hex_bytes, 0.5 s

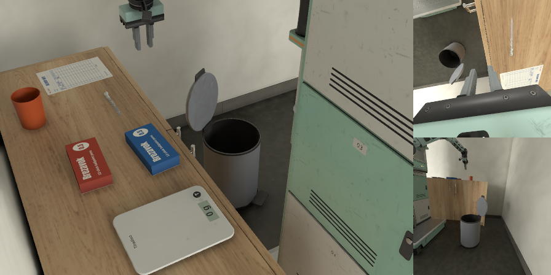R -189 624 1194, -5 99 9, -88 0 -48, 25. Camera 1589, -1 63 78, 100 2 0

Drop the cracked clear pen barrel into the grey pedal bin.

8ECC43B1D7DB6CA7CCC51
